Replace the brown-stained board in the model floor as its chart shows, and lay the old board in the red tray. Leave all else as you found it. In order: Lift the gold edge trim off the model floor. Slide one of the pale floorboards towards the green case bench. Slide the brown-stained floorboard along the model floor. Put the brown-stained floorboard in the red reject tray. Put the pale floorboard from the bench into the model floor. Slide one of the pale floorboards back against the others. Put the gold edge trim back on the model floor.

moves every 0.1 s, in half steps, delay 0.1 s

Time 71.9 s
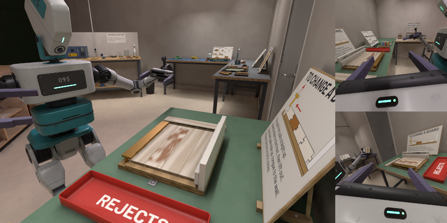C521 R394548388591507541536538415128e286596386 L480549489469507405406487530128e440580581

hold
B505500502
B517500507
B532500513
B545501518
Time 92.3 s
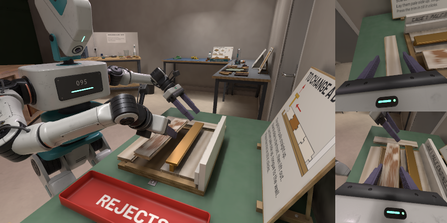C521 R499578400540562568587500450062e399560348 L534585452567567469459500409086e489561545

R475450458502534500500
R480462444500534500500
R482472435500534500500
R481478429502536500500
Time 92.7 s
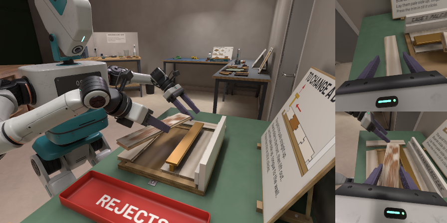C521 R494568389557561555570500428062e386557340 L534585452567567469458500409086e489561545

R481482425502536500500
R483484425500536500500
R483488425500536500500
R481492425500536500500
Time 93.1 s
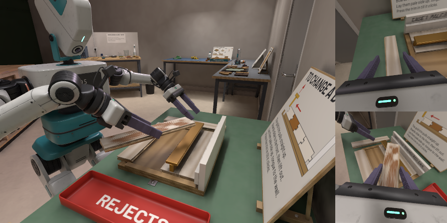C521 R490564372570561537547500411062e374555335 L534585452567567469458500409086e489561545

R479496422500536500500
R479500424500536500500
R477502424500536500500
R477504424498536500500
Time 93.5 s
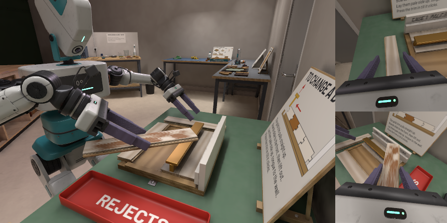C521 R485564355578561516520500402062e364553332 L534585452567567469459500409086e489561545

R479506424498536500500
R481510429500536500500
R486526441500536500500
R493546451500536500500
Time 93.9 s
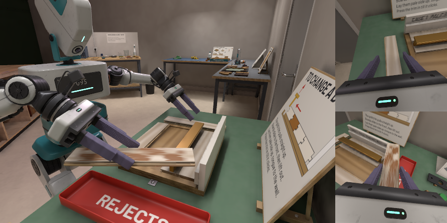C521 R480566339579561493491500400062e358554332 L534585452567567469459500409086e489561545

R499560462500536500500
R500564468500534500500
R500556476500528500500
R499538482500520500500
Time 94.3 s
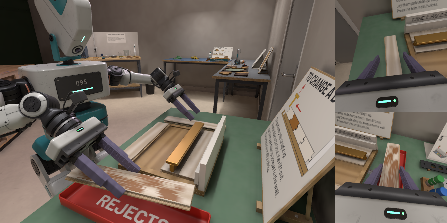C521 R480580330574561472465500406062e359559333 L534585452567567469459500409086e489561545

R499520492500510500500
R500506498
hold
R500496500500500500500
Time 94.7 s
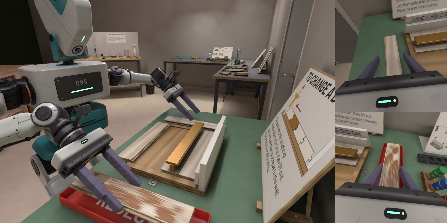C521 R480584329572561467459500409062e360560333 L534585452567567469459500409086e489561545

R500502500
R502522502
R502542502500498500500
R500544500
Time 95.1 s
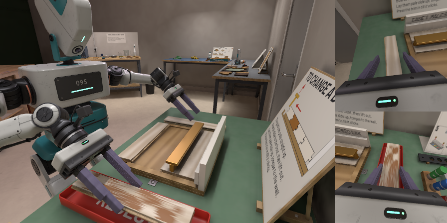C521 R480587329572561468459500409062e360562333 L534585452567567469459500409086e489561545

R500534500
R500522502
R500510500500500500510
R498504500500500500507
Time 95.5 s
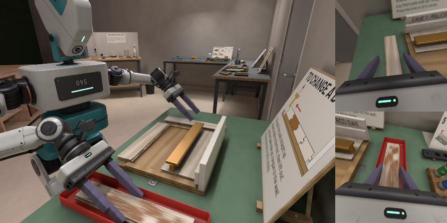C521 R480593329573561468460500408062e359565334 L534585452567567469459500409086e489561545

hold
R500502500
hold
hold
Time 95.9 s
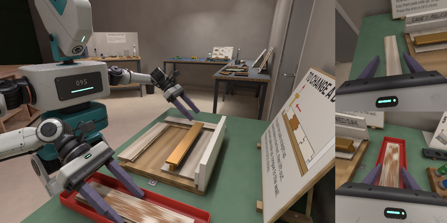C521 R480594329573561468460500408069e359565334 L534585452567567469459500409086e489561545

hold
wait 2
R492482503 L500514498500500500496
R481464509e490478493 L500528498500500500491
R465454516 L500534498
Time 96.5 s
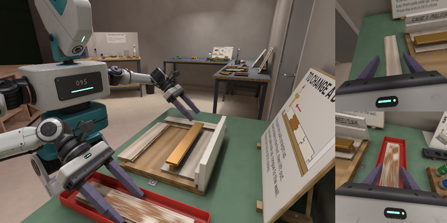C521 R479591329573561468460500408069e358563333 L534587452567567469459500409086e489562545

R446452522 L500534498500500500490
R438448528 L500526498
R438450530 L500518500500500500460
R438452528 L500510500500500500460
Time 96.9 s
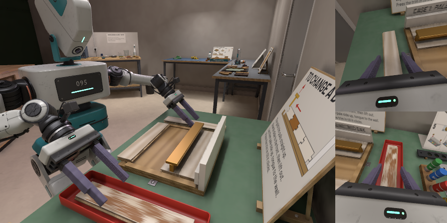C521 R467580335573560468460500408069e348557332 L534594452567567469459500409066e488564546

R442454526 L500506500500500500490
R467474516 L500506502500500500490
R490492503 L500506502500500500490
hold
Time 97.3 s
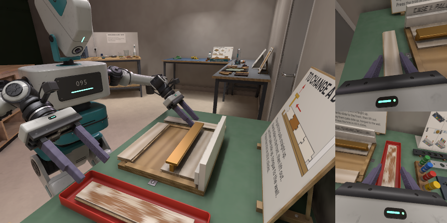C521 R457573339573561468460500408069e342554332 L534594452568566469459500409062e488564546

hold
R502500500
L500506500502500502500
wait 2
L500484502
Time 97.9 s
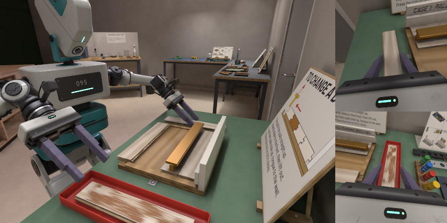C521 R457572339573561468460500408069e343554332 L534594452568566469459500409062e488564546

L498462502
L492444499500506500500
L482440501498514498500
L472430500498520498500
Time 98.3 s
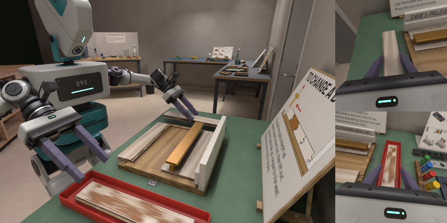C521 R458573339573561468460500408069e343554332 L532584452566567466454500411062e489560547

L466422492500526498500
L466432476500530498500
L465452460498534500500
L467470452498536500500
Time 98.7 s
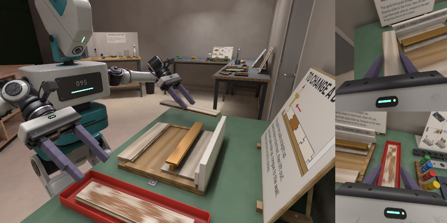C521 R458573339573561468460500408069e343554332 L524570447557567451435500424062e489556548

L469480448500538500500
L472490444500538500500
L474498444498538500500
L472502444498538500500
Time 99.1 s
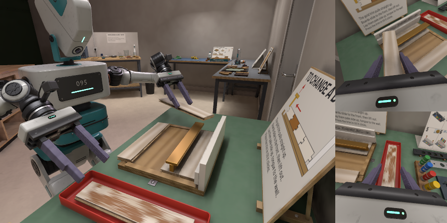C521 R458573339573561468460500408069e343554332 L518567435540567437415500447062e491558544

L472502444500536500500
L474502444500536500500
L474502446498538500500
L472502446498538500500
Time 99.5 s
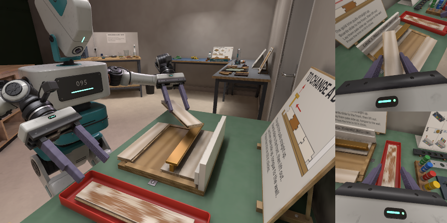C521 R458573339573561468460500408069e343554332 L512568422520567428404500473062e495561536

L472504446500536498500
L473506448500536498500
L473510452500538500500
L475518454498538500500
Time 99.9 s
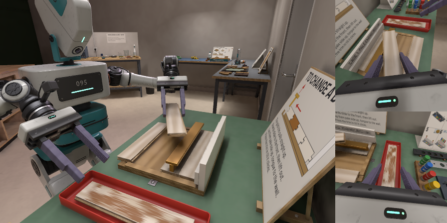C521 R458573339573561468460500408069e343554332 L506569411498567426400500503062e498564524

L477524454498536500500
L477526456500536500500
L479528460500536500500
L482534467498528498500
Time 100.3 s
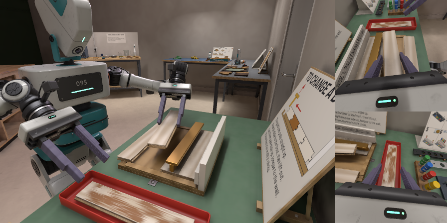C521 R458573339573561468460500408069e343554332 L500575401476566429405499531062e499568512

L488538475498520498500
L493536487500512500500
L496530496
L500518500
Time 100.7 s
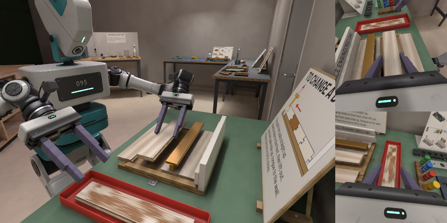C521 R458573339573561468460500408069e343554332 L498583397469566432409500541062e498571508

hold
hold
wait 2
L502508502502502498500
L502518504504502498500
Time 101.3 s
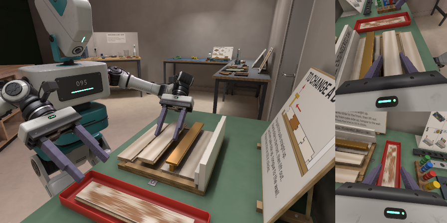C521 R458573339573561468460500408069e343554332 L499584398470567432409500541062e498571508

L500518502
L500514500
L500510498
L498506496
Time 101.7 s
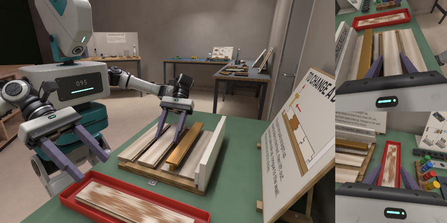C521 R458573339573561468460500408069e343554332 L499588398470568433409500542062e497572508

L498506496498500500500
L500506500496500502500
L500504500
L500502500
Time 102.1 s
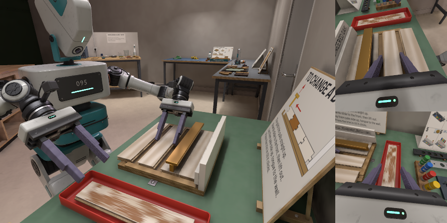C521 R458573339573561468460500408069e343554332 L499589397469566432409500541062e497574509

hold
hold
L500504500500500500510
L500504500500500500506
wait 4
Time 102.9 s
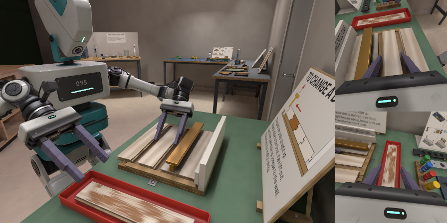C521 R458573339573561468460500408069e343554332 L499590397469566432409500542068e497574509

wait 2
R500502522500500502505 L500470500
R503506548502500502517 L500442500500500500497
R503510574502500502500e548502497 L502438500
R504514592502502504528e570502497 L510448499
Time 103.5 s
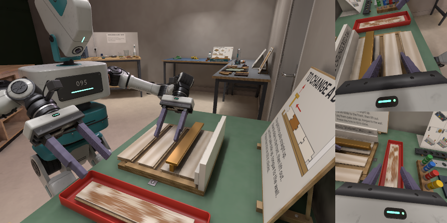C521 R458573346572562469460500408077e349555332 L499582397469566432409500541068e499569507

R505516601502502504500 L533454488498500502493
R505516603502500504512 L556462476496500502491
R505516601502500504500 L570480469
R505514601502500504510e608496527 L574496467498500500500
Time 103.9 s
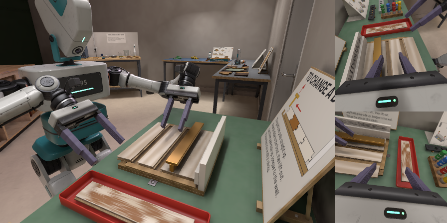C521 R459577369570564469459500409109e371556334 L508572394468565431409500542056e500563498

R507514603502500506500e612470536 L558510474498500500500
R511514601502500504505e607446543 L533516484
R521514600504500504500e601430551 L515514493e498502496
R530514596504500504503e592422562 Le500502500
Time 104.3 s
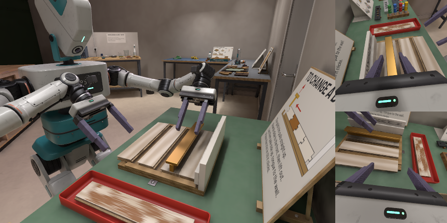C521 R461580392568566469459500409124e395546344 L518575389467564431409499542056e500561492

R536514591502500504500e581422570
R534516583502498504500e565432571
R524524558504498504500e541466549 L502500500
R516532533
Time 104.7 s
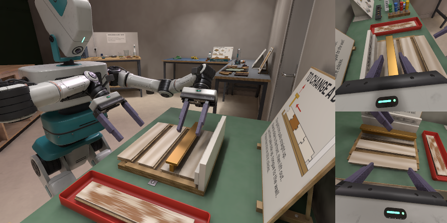C521 R469584410566568469458499409127e410532358 L518575389468564430409500542056e500561492

R509532515
R504524504
R500512500
R498504500500500500500
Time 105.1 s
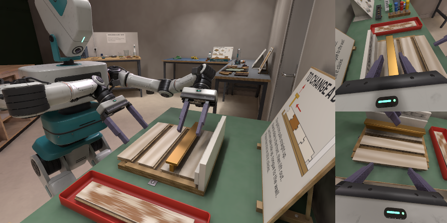C521 R470590413565570470459500409127e412535360 L518575389468564430409500542056e500561492

hold
R500500500
R502500498
R508500497
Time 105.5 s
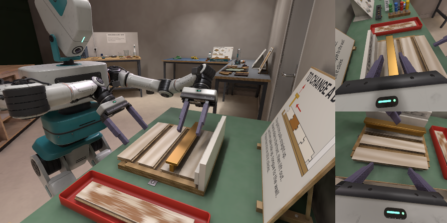C521 R470590413565569470458500409127e412535360 L518575389468564430409500542056e500561492

R517500493
R525500490
R529500486
R529500486
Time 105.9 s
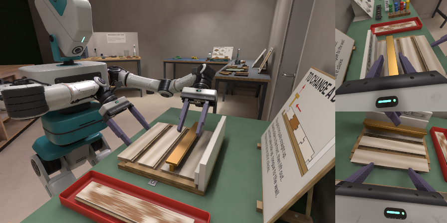C521 R474590411565569470458500409127e411536359 L518575389468564430409500542056e500561492

R531500484
R531500486
R527502486
R523502490
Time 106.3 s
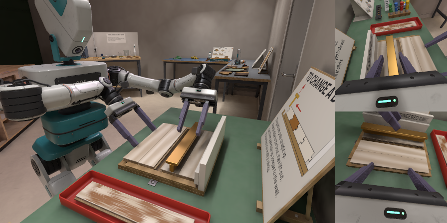C521 R481590408565570470458500409127e411536358 L518575389468564430409500542056e500561492

R519502491
R513502493
R510502495
hold
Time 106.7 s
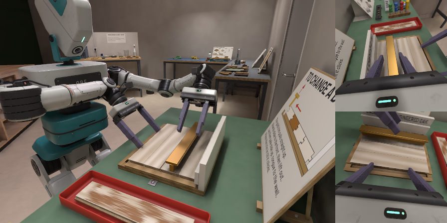C521 R484590407565570470459500409127e410536358 L518575389468564430409500542056e500561492

hold
hold
R494498504 L500510500498500500496
R480492507 L500520500
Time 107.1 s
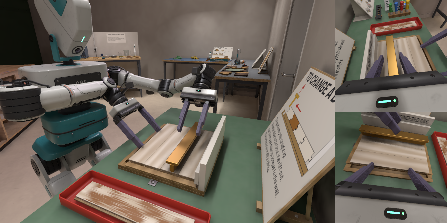C521 R484589407565570470458500409127e411536358 L518575389468564430409500542056e499561493

R468474496 L500524500
R464458475e468470472 L498520500
R459454451 L498514500
R458454433500500498500 L500508500
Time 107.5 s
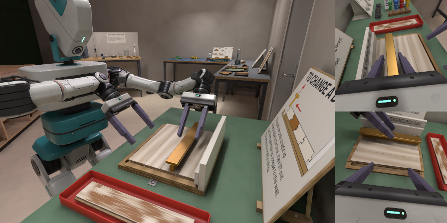C521 R476582402566569470459500409127e403531352 L518580389468564430409501542052e499564494

R462462415
R466472403498500500500 L500502500500500502460
R471476402 L500502500500500502460
R471474402e395500457 L500502500502500500463
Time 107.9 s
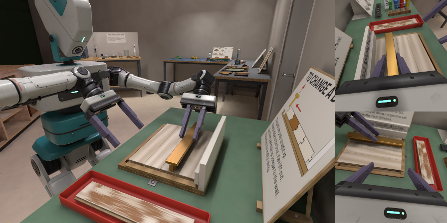C521 R468574381567568470459500409127e382531338 L518580389468563430409500542037e499564493

R469474400498502498500e390502464
R469474400e395510475
R471474402e399516481
R470476404e404514489
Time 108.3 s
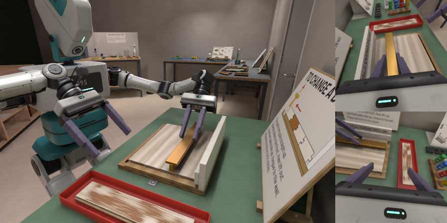C521 R461568359567567470459500409127e358533332 L518580389468564430409500542037e499564493

R474480416e424510497
R480482437498500498500e446506502
R490490465
hold
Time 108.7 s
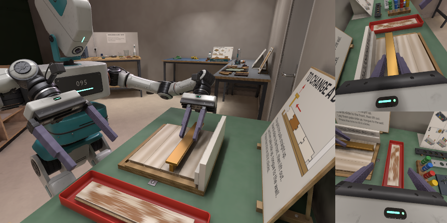C521 R456565345568567469459500409127e345535332 L518580389468564430409500542037e499564493

hold
hold
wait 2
L500492500
L498482502
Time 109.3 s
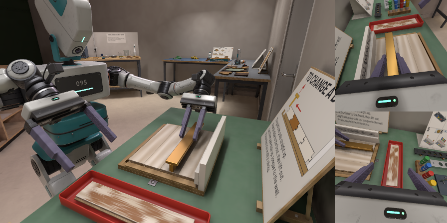C521 R457565345568567469459500409127e345535332 L518580389468564430409500542037e499564493

L483478507
L465482514498500500500
L442488526
L421494537
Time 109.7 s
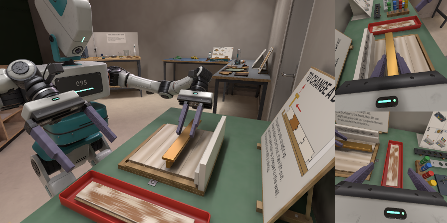C521 R457565345568567469459500409127e345535332 L513577391468564430409500541037e499565499

L409498542
L407500542
R500500498 L411502540
L419504537
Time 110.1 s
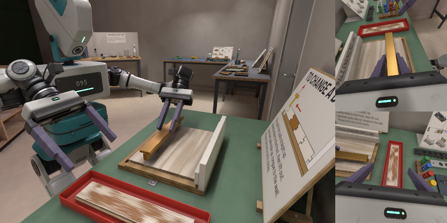C521 R457565345568567469459500409127e345535332 L493577400469564430409501541037e498570513

L442506528
L467506516
L485504507
hold
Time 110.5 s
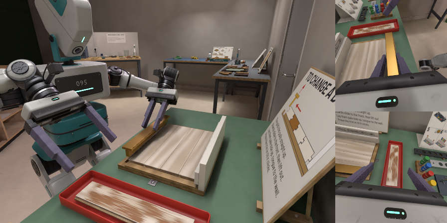C521 R457565345568567469459500409127e345535332 L482579405468564430409500541037e497571519

hold
hold
L502512500502500498500
L502524500504500498500
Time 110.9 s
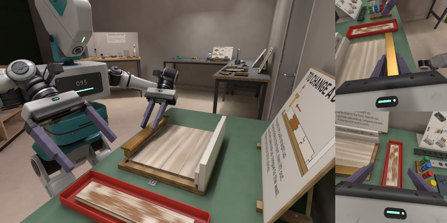C521 R457565345568567469459500409127e345535332 L482580406468565430409500542037e497572518

L500524500
L500520500
L498512498
L498506496
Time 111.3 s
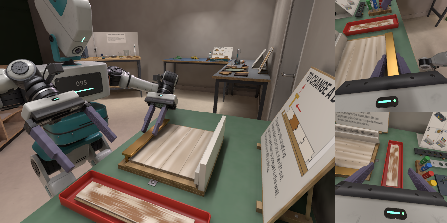C521 R457565345568567469459500409127e345535332 L482584405468565431409500542037e496573519

L498508498498500500500
L500512502496500502500
hold
hold
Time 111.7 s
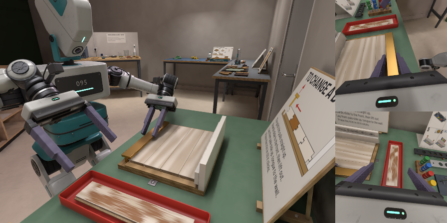C521 R457565345568567469459500409127e345535332 L482586405468564430409499542037e495574520

hold
L500510500
L500518500
L500526500
L500532500
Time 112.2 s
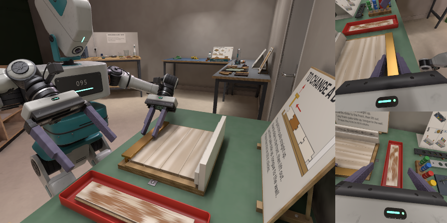C521 R456565345568567469459500409127e345535332 L482586405467563429409500542037e495575521

L500534500
hold
L500524500
L500512500
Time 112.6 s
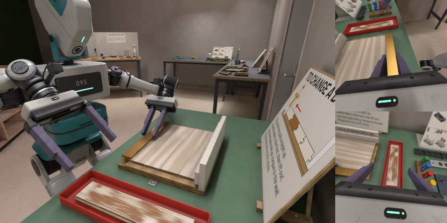C521 R456565345568566469459500409127e345535332 L482586405468562428409501542037e495575522

L500504500
L500496498
L500494498502500500500
hold
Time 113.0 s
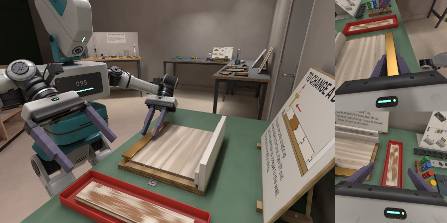C521 R457565345568567469459500409127e345535332 L482586405468564430409500542037e495575520

hold
L500494498500500500514
hold
hold
hold
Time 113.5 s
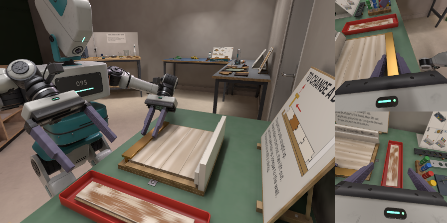C521 R457565345568567469459500409127e345535332 L482586405468564430409500542039e495574520

hold
L500502502
L500494502
L500480502
